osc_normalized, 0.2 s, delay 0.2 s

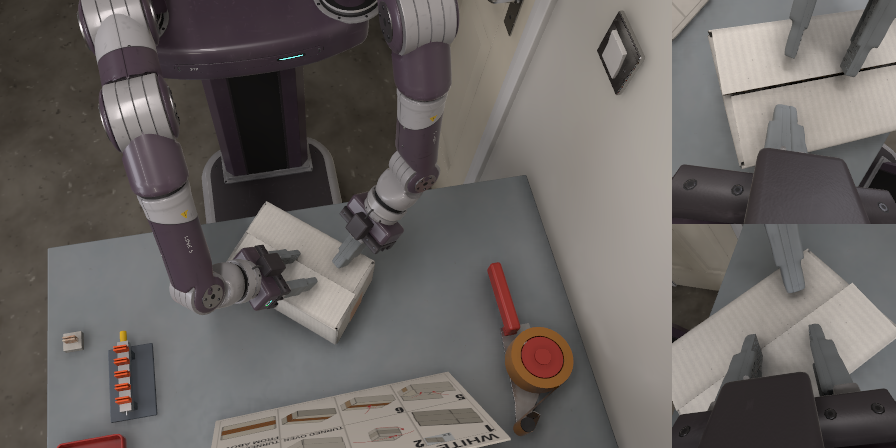R 480 28 118, -26 70 -67, 94 35 0, 48. L 469 107 112, 29 -55 -78, -89 -46 0, 0. Base. Camera 895 4 1205, -41 9 -91, 18 98 1

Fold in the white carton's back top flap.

[-0.032, -0.012, -0.036, 0.000, 0.000, 0.000, -0.50, 0.000, 0.000, 0.000, 0.000, 0.000, 0.000, 1.00, 0.000, 0.000, 0.000]
